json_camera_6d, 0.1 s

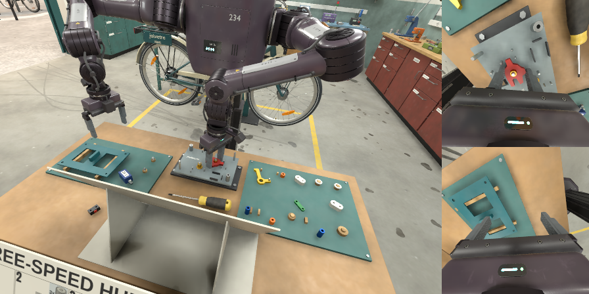R -408 -74 781, -8 78 62, 55 -48 68, 110. L -22 50 756, -8 79 61, -68 40 -61, 45. Base. Camera 548, 8 -79 -61
{"right": {"position": [-0.408, -0.074, 0.781], "rotation": [-0.830, -0.393, 0.397, 0.553, -0.481, 0.680], "gripper": 0.110}, "left": {"position": [-0.022, 0.050, 0.756], "rotation": [0.730, 0.465, -0.501, -0.678, 0.404, -0.614], "gripper": 0.045}, "base": [0.000, 0.000, 0.000]}

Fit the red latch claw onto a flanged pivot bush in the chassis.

{"right": {"position": [-0.408, -0.074, 0.780], "rotation": [-0.829, -0.393, 0.397, 0.553, -0.481, 0.680], "gripper": 0.110}, "left": {"position": [-0.022, 0.050, 0.756], "rotation": [0.731, 0.465, -0.499, -0.677, 0.406, -0.614], "gripper": 0.060}, "base": [0.000, 0.000, 0.000]}
